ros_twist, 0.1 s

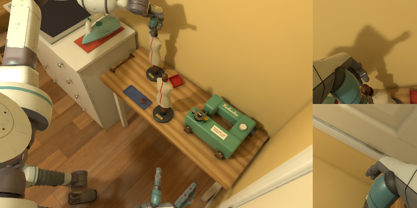R 641 -82 1023, 50 86 12, 86 -51 1, 119, tips 21 -14 152, 30 130 154, 6 130 155. L 638 654 1121, 0 -1 -100, -48 -88 1, 37, tips 22 -29 154, 34 -86 154, 9 -88 155. Base. Camera 544 -291 1930, 6 52 -85, 99 -10 0

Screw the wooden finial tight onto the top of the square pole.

right_twist: {linear: {x: 0.000, y: 0.000, z: 0.000}, angular: {x: 0.00, y: 0.00, z: 0.00}}
right_gripper: {position: 0.119}
right_thumb: {thumb_x: 0.000, thumb_y: 0.000, thumb_z: 0.000}
right_index: {index_x: 0.000, index_y: 0.000, index_z: 0.000}
right_middle: {middle_x: 0.000, middle_y: 0.000, middle_z: 0.000}
left_twist: {linear: {x: 0.003, y: 0.006, z: 0.008}, angular: {x: -0.03, y: 0.02, z: 1.83}}
left_gripper: {position: 0.037}
left_thumb: {thumb_x: 0.000, thumb_y: 0.000, thumb_z: 0.000}
left_index: {index_x: 0.000, index_y: 0.000, index_z: 0.000}
left_middle: {middle_x: 0.000, middle_y: 0.000, middle_z: 0.000}
cmd_vel: {linear: {x: 0.000, y: 0.000}, angular: {z: 0.00}}
